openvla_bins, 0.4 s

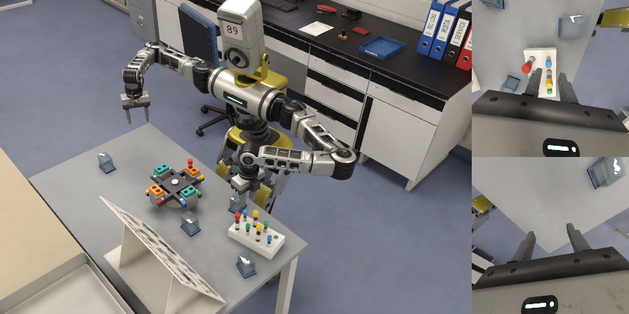R -410 -158 1781, -2 77 64, -95 18 -24, 62. L 39 149 1474, -2 76 65, 76 -41 50, 33. Base. Camera 1202, 2 -77 -64

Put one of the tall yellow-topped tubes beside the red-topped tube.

128 128 128 128 128 128 144 148 144 115 129 128 130 76 128 128 128
